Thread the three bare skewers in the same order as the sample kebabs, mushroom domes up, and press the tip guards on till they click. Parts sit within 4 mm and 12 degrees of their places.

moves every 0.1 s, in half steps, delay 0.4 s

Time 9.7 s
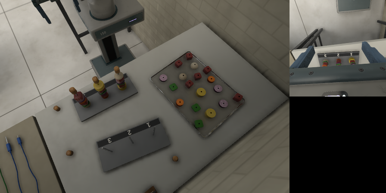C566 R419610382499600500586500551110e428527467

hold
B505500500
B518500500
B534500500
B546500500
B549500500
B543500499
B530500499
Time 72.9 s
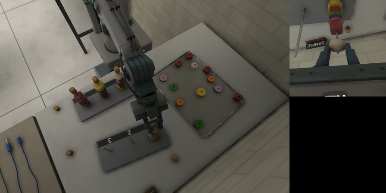C566 R507643277522580444593500536034e457584389

hold
hold
hold
R500482504
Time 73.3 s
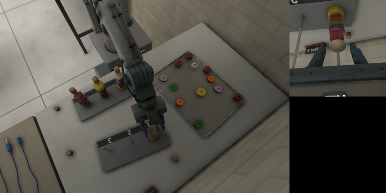C566 R507650276522580444593500536056e457585388

R498462508
R500430509
R504410509
R515398515
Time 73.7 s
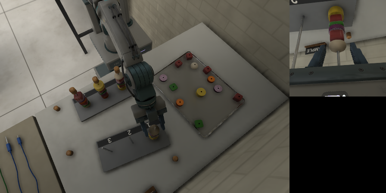C566 R507650276522580444593500536056e457585388

R523400524500498500493
R537410537
R547422547
R561440559500498500500
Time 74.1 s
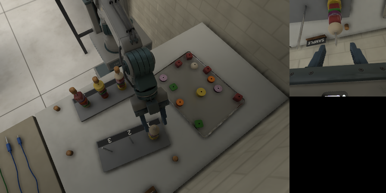C566 R507633279522580444593500536056e457583391

R570462568
R574482573500498500500
R576500577500496500500
R575514576
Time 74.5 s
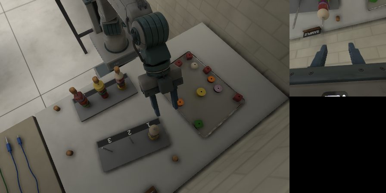C566 R516615287522580444593500537049e460581396

R574526573500498500500
R572534572500498500500
R570542568500496500500
R568548567e510498510
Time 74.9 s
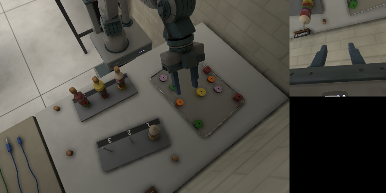C566 R532612303524580445592500539049e464578403

R566554566500498500500
R563558563500498500500
R563562563500496500500
R558566560
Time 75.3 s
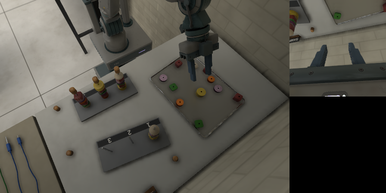C566 R548620318524580445591500541049e467577409

R557570557
R557574554501498498500
R553576552
R548578550500496500500
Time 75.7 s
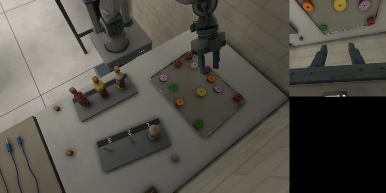C566 R562633332525580445591500542049e471577410

R544576545
R533560532
R520542522
R509520509
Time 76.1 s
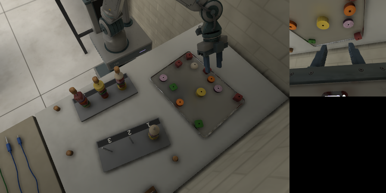C566 R574649344526580446590500543049e479580409

R503506504
hold
hold
hold
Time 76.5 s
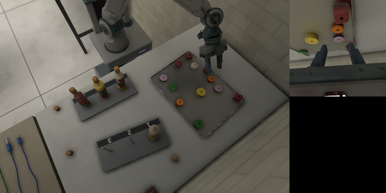C566 R581661350527580446590500544049e486583409

R504514489
R509530480
R513554477
R512568482
R506560490
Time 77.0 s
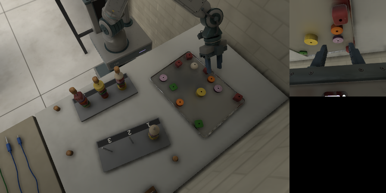C566 R581661351527580446590500544049e486583409

R502542497
R497518501
R500506500
hold
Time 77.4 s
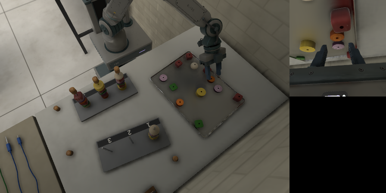C566 R583672346527580446590500544049e492587405

R500500500500500500489
hold
hold
hold
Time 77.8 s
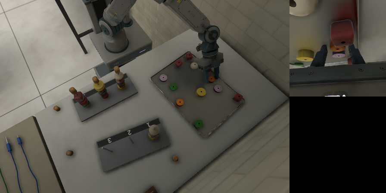C566 R583677346527580446590500544049e494588404

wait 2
R500500500500500500497
hold
R500500500500500500497
hold
R500490500
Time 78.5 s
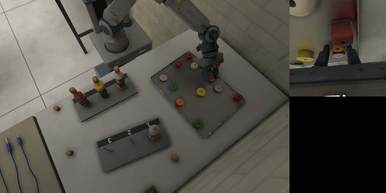C566 R583677346527580446590500544038e494588404

R500476500
R489458491
R468442475
R449436460
R437440449
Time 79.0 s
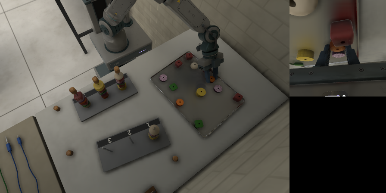C566 R583677346527580446590500544034e494588404

R432448446500502500500
R431450443e446484498
R431452443
R427456441502502501500
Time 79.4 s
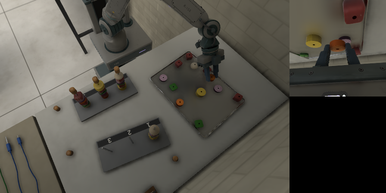C566 R577665341527580446590500544034e486584405

R427456441
R427458441500504500500
R427460441
R426462440
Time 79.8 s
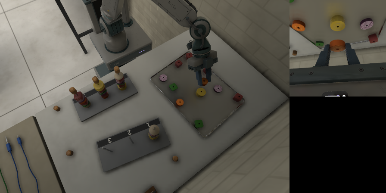C566 R562654329526580446590500544034e475580405

R424462439500504500500
R424464439
R426468440
R425470438500502500500
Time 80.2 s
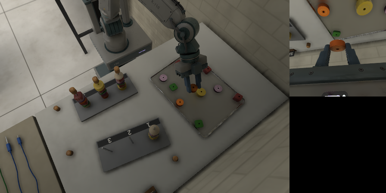C566 R546645317525580446591500542034e467578406

R425472438500504500500
R425474438499504502500
R422476438e473508471
R420478437500502500500
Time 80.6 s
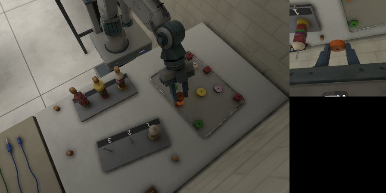C566 R530637304524580445592500540034e461577405

R420484435
R423488437500502500500
R423494437
R422500438498502499500
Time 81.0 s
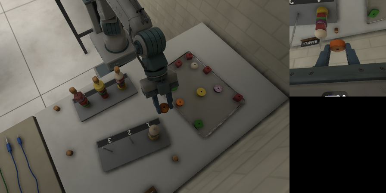C566 R513632290523580445592500538034e456579400

R436504446498502499500
R454506463
R475506479
hold
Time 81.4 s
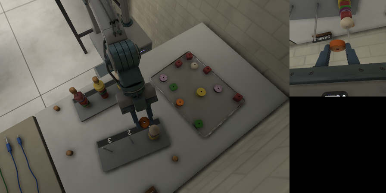C566 R496629277522580445593500537034e450582392

hold
hold
hold
hold
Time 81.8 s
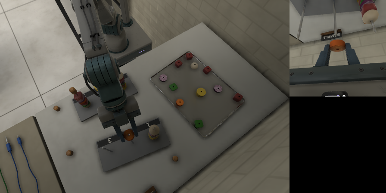C566 R485630268522580444593500537034e447586386

R502500501
hold
hold
hold
R500512500
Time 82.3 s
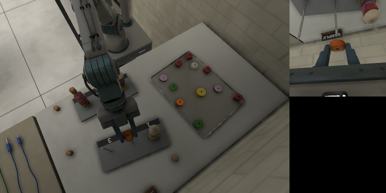C566 R485630268522580444593500536034e447586386

R500524500
R498528499
R498524499
R500522500
R500524500
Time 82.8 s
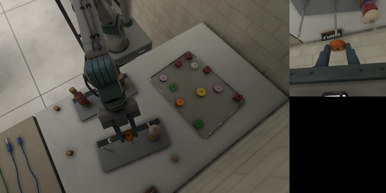C566 R485631268522580444593500536034e447586386

R500538500
R500554500
R500572500
R500580500
